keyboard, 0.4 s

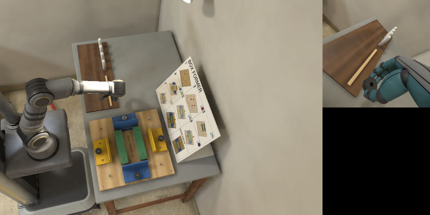R -111 1274 742, 3 99 -12, -19 13 97, 23, tips 13 20 105, 20 56 106, 5 55 106. Base. Camera 1375, 8 88 47, 100 -9 0

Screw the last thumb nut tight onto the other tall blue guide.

> d23 f1 s38 q29 x15 thumb 0 -1 0 index 0 1 1
